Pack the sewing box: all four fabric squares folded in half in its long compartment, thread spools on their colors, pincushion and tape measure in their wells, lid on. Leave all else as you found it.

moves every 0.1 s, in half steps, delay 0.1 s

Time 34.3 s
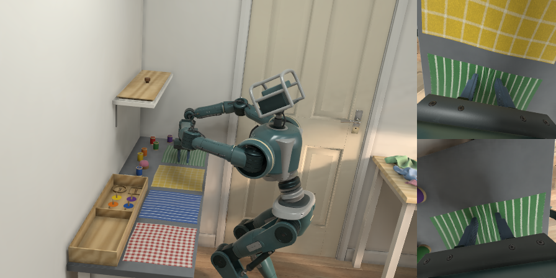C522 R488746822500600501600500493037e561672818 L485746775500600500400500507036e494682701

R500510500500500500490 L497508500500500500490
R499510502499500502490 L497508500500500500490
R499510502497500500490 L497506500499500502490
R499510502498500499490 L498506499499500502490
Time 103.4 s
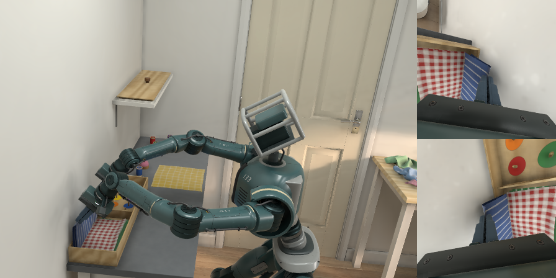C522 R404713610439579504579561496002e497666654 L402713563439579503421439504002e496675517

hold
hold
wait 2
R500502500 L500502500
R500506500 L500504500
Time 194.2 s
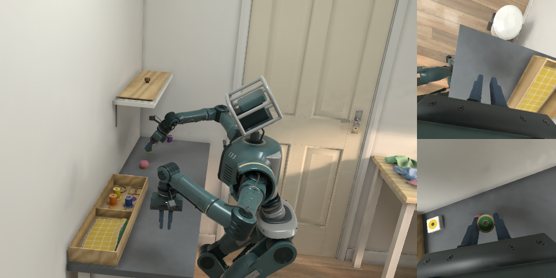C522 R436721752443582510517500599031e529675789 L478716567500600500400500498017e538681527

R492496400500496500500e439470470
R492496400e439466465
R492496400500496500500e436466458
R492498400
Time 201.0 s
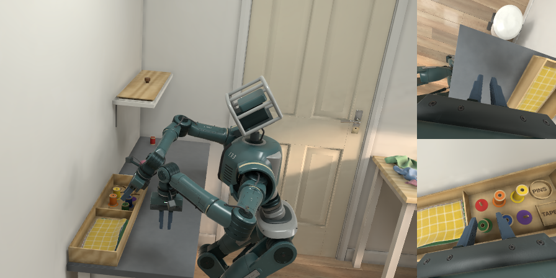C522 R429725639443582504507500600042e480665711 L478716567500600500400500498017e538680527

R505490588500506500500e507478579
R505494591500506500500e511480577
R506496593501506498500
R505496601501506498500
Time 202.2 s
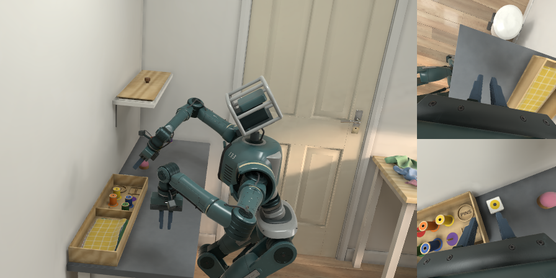C522 R432721705444582512521500598045e499662766 L478716567500600500400500498017e538681527

R506498603501506498500
R506500603500508500500e560516557
R507500605502508501500e562514551
R507500602502506501503
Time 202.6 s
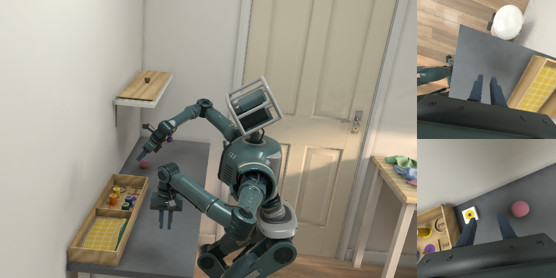C522 R433721728445582515526500597045e512666779 L478716567500600500400500498017e538680527

R505502601500506500500
R504500602500506500500
R503500604501508498500
R501502602501508498500
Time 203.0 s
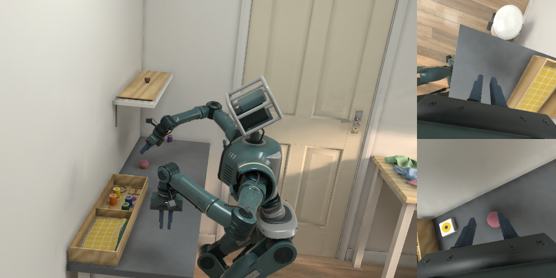C522 R434721750445582517530500595048e525672787 L478716567500600500400500498017e538681527

R501502600500506500500
R501502602500506500503e540518516
R501504602500506500500e536514513
R500504601500506500500e528512509
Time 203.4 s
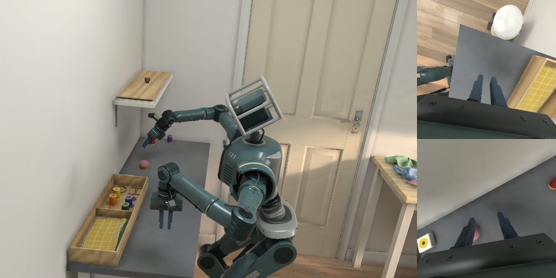C522 R433721772447582520535500594051e533677791 L478716567500600500400500498017e538680527

R500506601500508500500e521508506
R499504598502508501500
R500504601502508501500
R501508600500506500500
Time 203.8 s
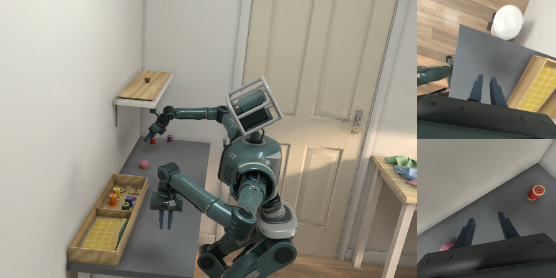C522 R433722795447582523540500592051e537679792 L478716567500600500400500498017e538681527

R502508595500506500500
R503506594502506501503
R502506582502506501500
R502510572
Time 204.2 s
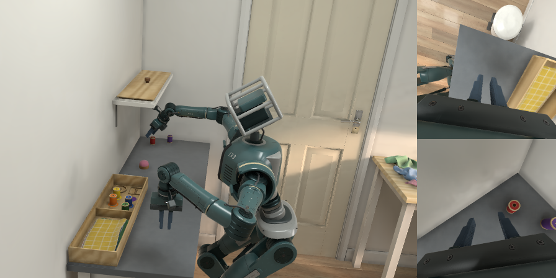C522 R433724816448582525544500590054e536679792 L478716567500600500400500498017e538681527

R502514560500504500500
R502518552
R501516541
R501512531502502501500
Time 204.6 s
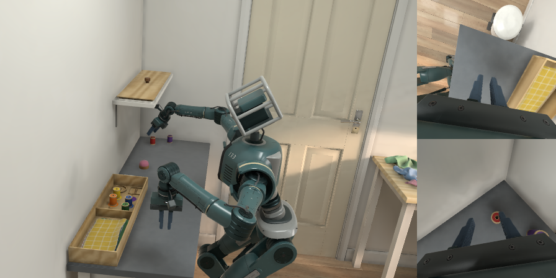C522 R433727828449582526546500589054e532680791 L478716567500600500400500498017e538681527

R502508520
R500506513500502500500
hold
hold
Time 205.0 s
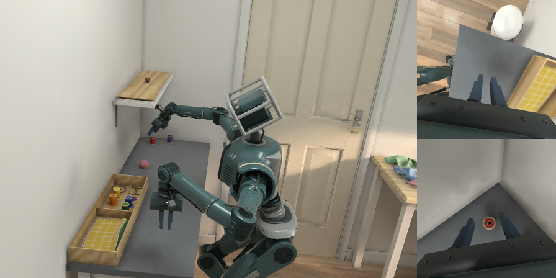C522 R433729832449582527547500588054e531680790 L478716567500600500400500498017e538681527

R502500501
R502500501
hold
hold
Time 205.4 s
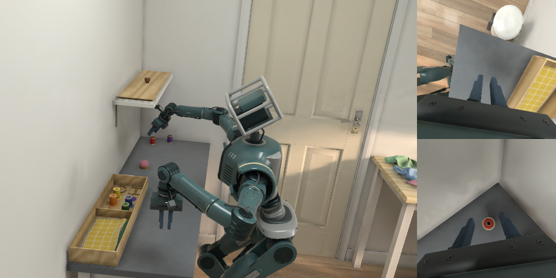C522 R433729832449582527547500588054e531680790 L478716567500600500400500498017e538681527

R500504500
R500512500
R500520500
R500526500
R500530500
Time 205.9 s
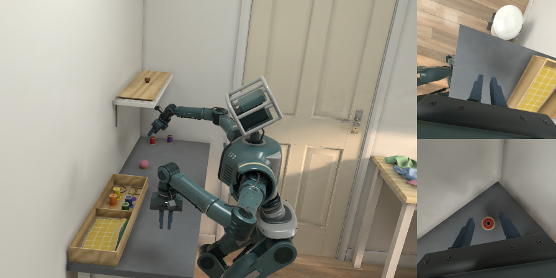C522 R433732832449582527547500588054e531681790 L478716567500600500400500498017e538681527

R500530500
R497530500e492500497
R497528500
R500520500
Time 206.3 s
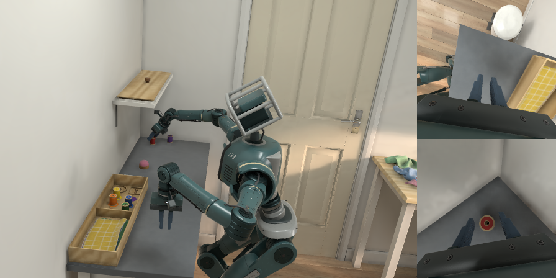C522 R433739833449582527547500588054e529681790 L478716567500600500400500498017e538681527

R502514501
R502508501
hold
hold
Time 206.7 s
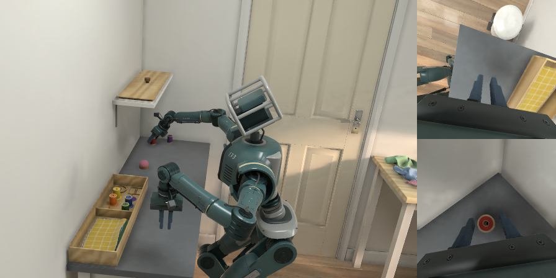C522 R433741833449582527547500588054e529682790 L478716567500600500400500498017e538681527

hold
R500500500500500500460
R500500500500500500460
R500500500500500500460
R500500500500500500460
R500500500500500500465
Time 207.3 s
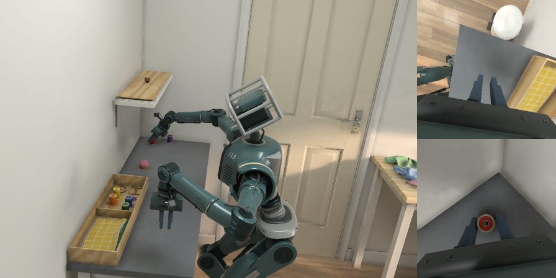C522 R433741833449582527547500588031e529682790 L478716567500600500400500498017e538681527

hold
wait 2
R500494500
R500488500
R500478500
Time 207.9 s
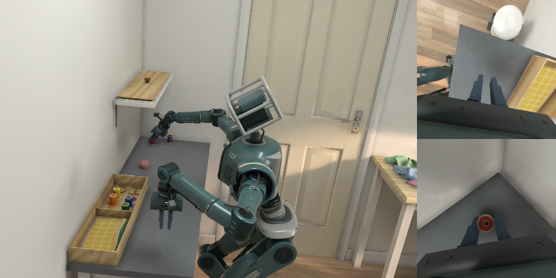C522 R433741833449582527547500588031e529682790 L478716567500600500400500498017e538681527

R500468500
R500460497
R499454492
R497448472500498500500
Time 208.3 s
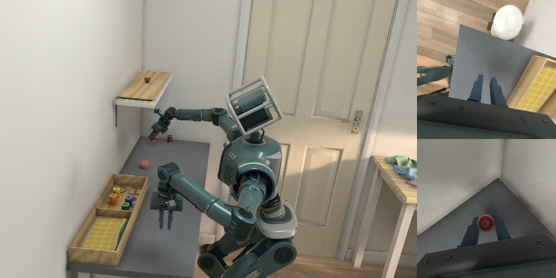C522 R433733832449582527547500588031e531680790 L478716567500600500400500498017e538681527

R494446449
R491460430500496500500
R489480420500494500500
R488492415500494500500
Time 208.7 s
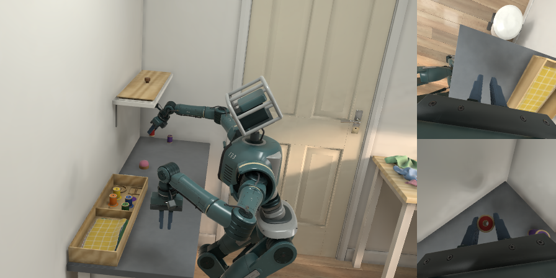C522 R432724820448582526545500589031e534679791 L478716567500600500400500498017e538681527

R488494412498494499500e501490498
R487496409498494499500
R488496405500494500500
R488498402500494500500
